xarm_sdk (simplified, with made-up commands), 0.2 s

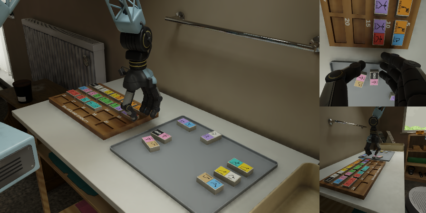R 687 -10 839, 4 -2 -100, 97 -25 4, 39, tips 0 -32 175, 30 30 178, 0 30 178, -30 30 178. Camera -145 -607 1365, 76 47 -44, 53 -85 1
arm.set_servo_cartesian([687.1, -9.9, 839.0, 177.4, 0.4, 75.3])
arm.set_gripper_position(219)
arm.move_thumb(0.0, -32.2, 175.3)
arm.move_index(30.3, 30.3, 177.7)
arm.move_middle(0.0, 30.4, 178.1)
arm.move_ring(-30.3, 30.3, 177.7)

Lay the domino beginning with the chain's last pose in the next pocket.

arm.set_servo_cartesian([681.4, -74.9, 838.8, 177.8, 0.1, 74.8])
arm.set_gripper_position(220)
arm.move_thumb(0.0, -32.0, 175.3)
arm.move_index(30.3, 30.4, 177.7)
arm.move_middle(0.0, 30.5, 178.0)
arm.move_ring(-30.3, 30.4, 177.7)
